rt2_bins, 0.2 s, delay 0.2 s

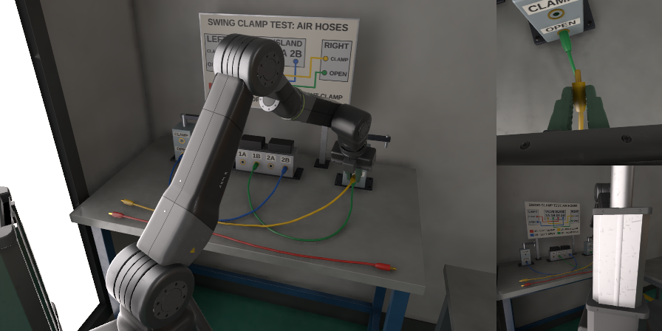R 712 164 959, 36 21 -91, 51 -86 0, 14. Base. Camera -45 -547 1562, 43 76 -49, 86 -50 -2

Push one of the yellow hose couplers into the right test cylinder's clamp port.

0 140 139 126 129 128 139 254 128 128 128
